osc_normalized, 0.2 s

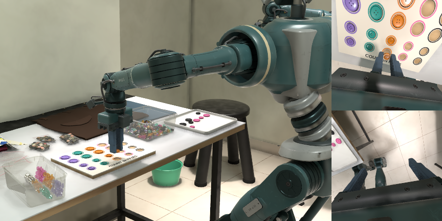R 352 -298 221, 0 0 -100, -5 -100 0, 110. L 308 495 49, 0 -1 -100, 22 -98 1, 19. Base. Camera -876 1333 602, 72 -63 -29, -66 -75 1

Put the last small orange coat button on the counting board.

[0.000, 0.000, 0.000, 0.000, 0.000, 0.000, -1.00, 0.002, -0.002, -0.069, 0.000, 0.000, 0.000, 0.75, 0.000, 0.000, 0.000]
